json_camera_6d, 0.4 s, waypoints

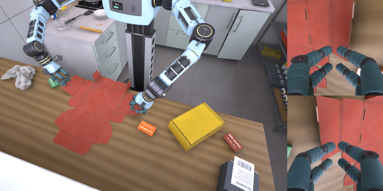R -464 -83 895, 38 68 62, 85 0 -53, 4, tips 18 -7 129, 19 13 131, -19 13 131, -19 -13 131. L -34 62 786, -40 43 81, 84 53 13, 7, tips 19 10 130, 19 -13 131, -19 -13 131, -19 10 130. Base. Camera 730, 1 -62 -79
{"right": {"position": [-0.464, -0.083, 0.895], "rotation": [0.360, -0.733, 0.577, 0.851, 0.003, -0.526], "gripper": 0.004, "thumb": [0.018, -0.007, 0.129], "index": [0.019, 0.013, 0.131], "middle": [-0.019, 0.013, 0.131], "ring": [-0.019, -0.013, 0.131]}, "left": {"position": [-0.034, 0.062, 0.786], "rotation": [0.371, -0.729, 0.575, 0.836, 0.532, 0.135], "gripper": 0.007, "thumb": [0.019, 0.010, 0.130], "index": [0.019, -0.013, 0.131], "middle": [-0.019, -0.013, 0.131], "ring": [-0.019, 0.010, 0.130]}, "base": [0.000, 0.000, 0.000]}

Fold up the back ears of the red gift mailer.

{"right": {"position": [-0.444, 0.011, 0.870], "rotation": [0.360, -0.653, 0.667, 0.866, -0.033, -0.499], "gripper": 0.010, "thumb": [0.018, -0.013, 0.131], "index": [0.019, 0.013, 0.132], "middle": [-0.019, 0.013, 0.131], "ring": [-0.019, -0.013, 0.131]}, "left": {"position": [-0.105, 0.119, 0.789], "rotation": [0.365, -0.653, 0.664, 0.821, 0.562, 0.102], "gripper": 0.009, "thumb": [0.019, 0.013, 0.131], "index": [0.019, -0.013, 0.131], "middle": [-0.019, -0.013, 0.132], "ring": [-0.019, 0.012, 0.130]}, "base": [0.000, 0.000, 0.000]}
